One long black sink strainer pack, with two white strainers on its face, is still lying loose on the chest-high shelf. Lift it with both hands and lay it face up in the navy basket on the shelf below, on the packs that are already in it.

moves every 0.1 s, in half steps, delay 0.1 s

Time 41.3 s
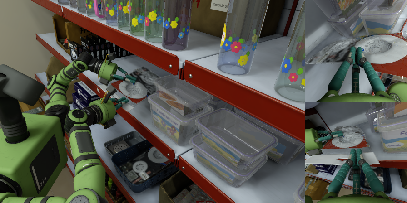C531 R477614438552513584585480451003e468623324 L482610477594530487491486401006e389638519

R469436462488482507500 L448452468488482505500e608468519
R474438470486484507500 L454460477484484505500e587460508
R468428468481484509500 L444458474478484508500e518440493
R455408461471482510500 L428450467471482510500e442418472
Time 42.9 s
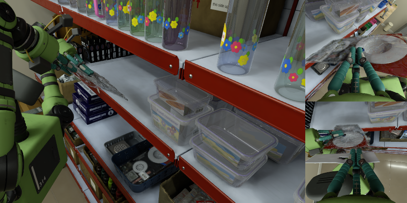C531 R446567395539571558588488455004e432580318 L450586430578549461502435424006e383600501

R483500399503542508500 L528500390501546508500
R489502435502528504500 L519500428
R496502470 L510500465
hold
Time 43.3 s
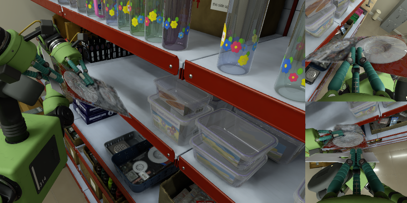C531 R444567380548572550577492437004e427581311 L454586414565553446489436424006e390592498

hold
hold
hold
hold
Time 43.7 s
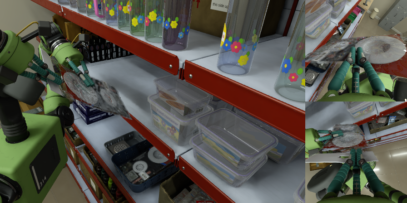C531 R444567380549572549576492436004e427581311 L455585413564552444488435425006e391592498

hold
R500502502 L500502502
R500508502e500508502 L500508502e506510506
R500516500e500516502 L500518502e506520504
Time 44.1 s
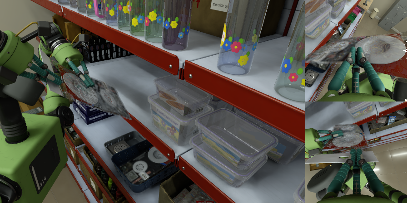C531 R444567380549572549576492436003e427581311 L455586413564552444488435425006e391592498

R500528498e500528502 L500528500e506530504
R500538498e500538502 L500538500e502540502
R500548500e500548502 L500548500e500550502
R500558500e500556500 L500558500e500558502
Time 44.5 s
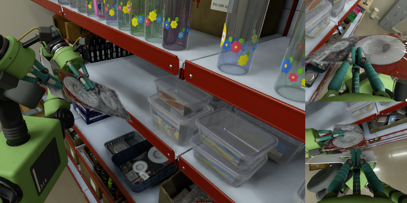C531 R444571380549572549576492436003e427586311 L455590413564552444487435425006e391598499

R500568500e502562496 L500568500e498564504
R500570500e504564494 L500570500e498566504
R500570500e504564494 L500570500e498564504
R500564500e502560498 L500564500e500562502
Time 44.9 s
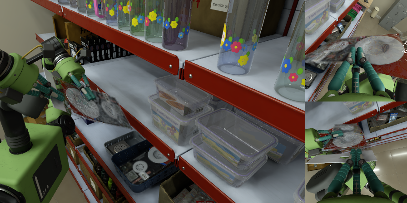C531 R444581380549572548576491436003e427596310 L455600413564552444487435425006e391608499

R500560500e500560500 L500560500e500560502
R500560500e500558500 L500560500e500560500
R500556500e498558502 L500556500e500558500
R500558500e500558502 L500558500e500560500
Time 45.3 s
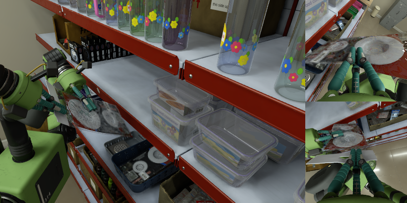C531 R444591380549572549576492436003e428605310 L455610413565552444487435425006e391617499

R500560500e500558500 L500560500e500560500
R500560500e500558500 L500560500e500560500
R500558500e498558502 L500558500e500558500
R500558498e500558502 L500558500e500560500
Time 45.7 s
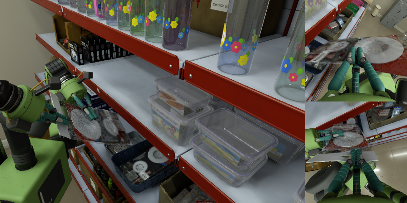C531 R444600380549572549576492436003e428614310 L455619413564552444487435425006e391626499

R500560500e500560500 L500560500e500560502
R500560500e500558500 L500560500e500560502
R500558500e498556502 L500558500e500560502
R500558498e498558502 L500558500e500560500
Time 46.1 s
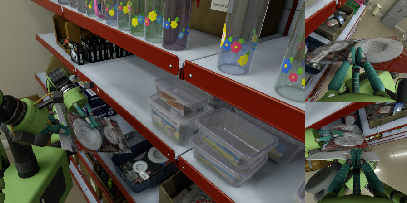C531 R444610380549572549576492436003e428624309 L455628413564552444487435425006e391635499

R500560498e498560502 L498560500e500562500
R500560500e498560502 L498560500e500562500
R500560500e500560502 L500560500e500562500
R500560500e500558502 L500558500e500560500
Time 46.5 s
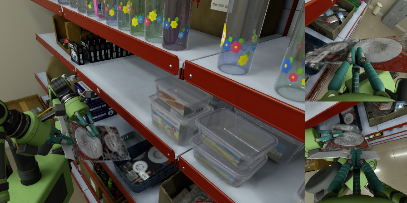C531 R444619380549572549576492436003e427633310 L455638413564552444488435425006e391645499

R500562500e500558500 L500560500e500560502
R500560500e500558500 L500558500e500560502
R500558500e500558502 L500558500e500560502
R500558500e500558502 L500558500e498560500
